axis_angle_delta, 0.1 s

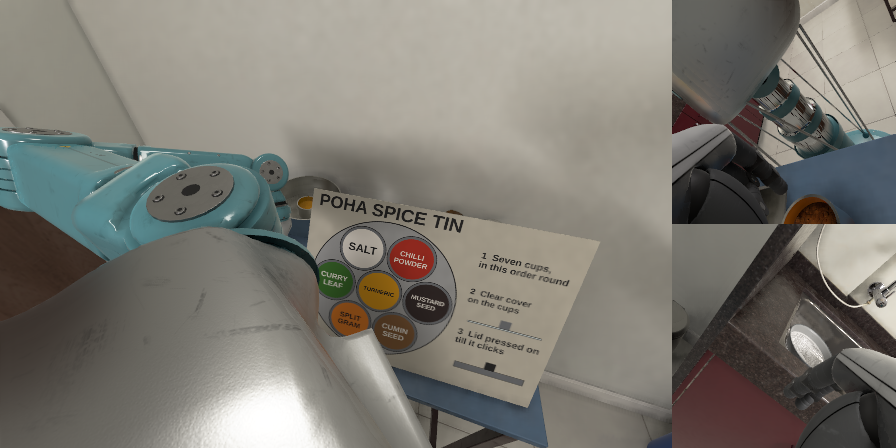R 415 -500 999, 0 -1 -100, 67 -74 0, 96, tips 15 -12 123, 21 106 124, 4 106 125. L 94 406 918, 0 1 -100, 14 99 1, 41, tips 15 -8 124, 15 -85 125, 6 -44 74. Base. Head 68 45. Camera 87 75 1398, 26 66 -71, 93 -37 0

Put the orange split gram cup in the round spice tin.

right position: 0.0 0.0 0.0
left position: 0.0 -0.1 0.0; rotation: -0.98 -0.16 0.09 0.2; gripper: 4.1; thumb: 0.0 0.0 0.0; index: 0.0 0.0 0.0; middle: 0.0 0.0 0.0
base: 0.0 0.0 0.0
